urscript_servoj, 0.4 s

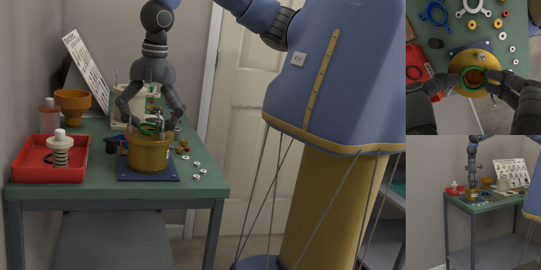R joints 118 22 -114 114 -68 18 38, 667 -20 114, -1 0 -100, -79 62 0, 48, tips 0 -36 159, 15 34 161, -15 35 161. Torso joints 625. Camera 1015 742 400, -53 -78 -33, -85 52 13
servoj([2.0522, 0.3767, -1.9931, 1.9909, -1.1829, 0.3147, 0.6718])
rq_move(175)
set_thumb([0.000, -0.036, 0.159])
set_index([0.015, 0.034, 0.161])
set_middle([-0.015, 0.035, 0.161])
set_torso([0.625])

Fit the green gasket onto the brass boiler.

servoj([2.0407, 0.3758, -1.9956, 1.9939, -1.1777, 0.2985, 0.6750])
rq_move(200)
set_thumb([0.000, -0.031, 0.157])
set_index([0.015, 0.031, 0.160])
set_middle([-0.015, 0.030, 0.159])
